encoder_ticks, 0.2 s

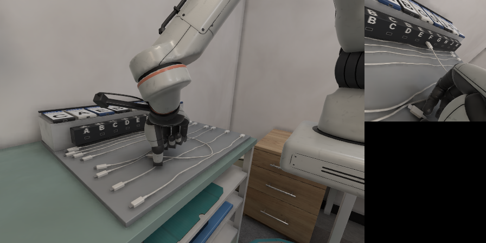R joints -56 35 109 -69 72 120, 464 311 9, 7 -8 -99, 64 -76 11, 0, tips 24 51 153, 26 82 156, 9 62 105, -14 57 94, -30 56 85. Torso joints 508. Base. Camera 123 627 254, 62 -74 -27, -76 -65 5
1415,2448,3289,1268,2866,3413,0,24,51,153,26,82,156,9,62,105,-14,57,94,-30,56,85,508,0,0,2048

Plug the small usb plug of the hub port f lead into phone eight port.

1414,2460,3287,1264,2867,3418,0,25,51,154,26,78,157,9,62,106,-14,57,94,-30,56,85,507,0,0,2048
